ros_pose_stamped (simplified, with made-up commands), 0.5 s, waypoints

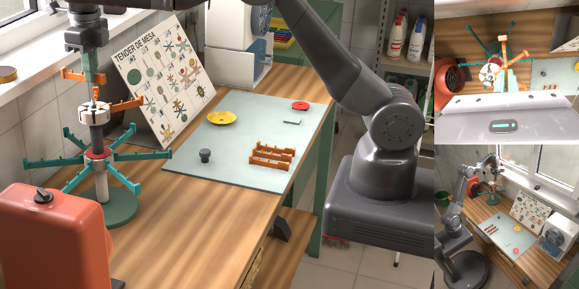R 714 165 328, 0 -1 -100, 1 -100 1, 5. Base. Camera 2 1255 859, 31 -82 -49, -94 -35 1
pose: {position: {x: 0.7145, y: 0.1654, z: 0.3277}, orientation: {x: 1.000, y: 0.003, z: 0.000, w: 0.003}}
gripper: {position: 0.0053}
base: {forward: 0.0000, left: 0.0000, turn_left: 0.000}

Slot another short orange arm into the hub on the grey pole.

pose: {position: {x: 0.7305, y: 0.2179, z: 0.3055}, orientation: {x: 1.000, y: 0.009, z: -0.001, w: 0.000}}
gripper: {position: 0.0003}
base: {forward: -0.0001, left: -0.0001, turn_left: 0.000}
